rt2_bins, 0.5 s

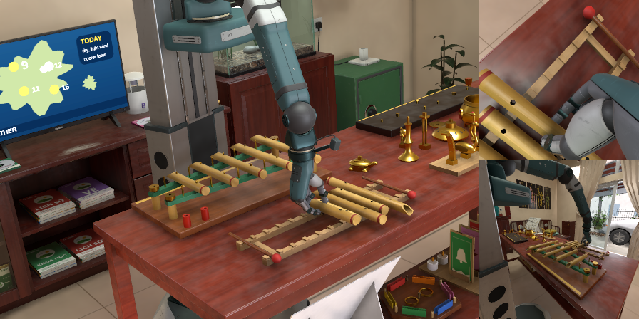R 580 -247 836, 15 58 -80, -21 -77 -60, 8, tips 15 30 124, 16 63 125, 6 44 64. Base. Camera 1426 -1499 1551, -61 70 -36, 77 63 -10

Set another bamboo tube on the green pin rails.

0 83 118 192 128 128 130 255 128 128 128 128 128 128 128 129 128 128 128 128
